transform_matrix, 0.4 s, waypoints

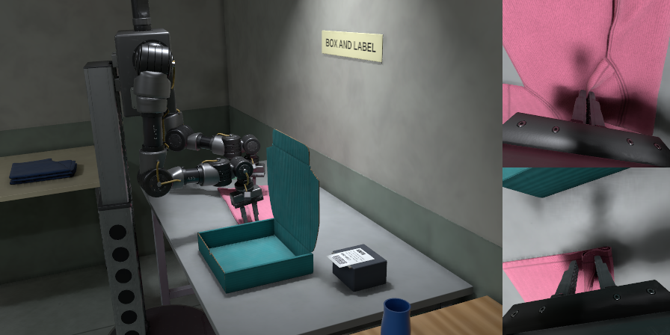R 367 -200 20, 14 2 -99, -98 -14 -14, 31. L 436 91 20, -1 0 -100, -94 34 1, 4. Base. Camera 22 -1912 781, 19 93 -30, 98 -22 -4
right matrix: 0.140 -0.980 0.141 0.367 -0.990 -0.138 0.021 -0.200 -0.001 -0.143 -0.990 0.020; gripper: 0.031
left matrix: -0.336 -0.942 -0.005 0.436 -0.942 0.336 0.004 0.091 -0.002 0.006 -1.000 0.020; gripper: 0.004
base: 0.000 0.000 0.000

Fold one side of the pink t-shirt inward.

right matrix: 0.140 -0.980 0.141 0.367 -0.990 -0.138 0.020 -0.200 0.000 -0.142 -0.990 0.019; gripper: 0.032
left matrix: -0.306 -0.952 0.010 0.426 -0.952 0.305 -0.025 0.092 0.020 -0.017 -1.000 0.034; gripper: 0.000
